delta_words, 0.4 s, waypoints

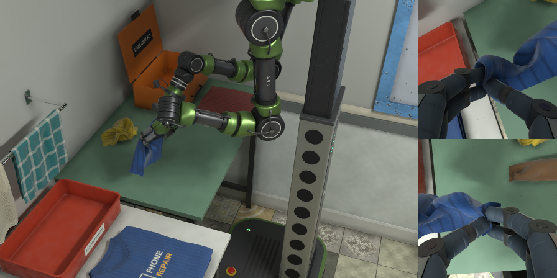R -159 1133 1628, -35 93 13, 34 0 94, 0, tips 0 -6 142, 12 6 144, -12 6 144. L -205 1146 1498, -59 78 22, 66 32 68, 0, tips 0 5 141, 12 -8 145, -12 -7 144. Base. Camera 1401, 1 60 80, 100 -1 0

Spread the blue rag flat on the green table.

R left 14 down 7 near 28 tipaway 0t500517491i500486494m500486494 L left 15 down 9 near 28 tipaway 1 ccw 1 tipleft 2t500485492i500515493m500514493 B500500500
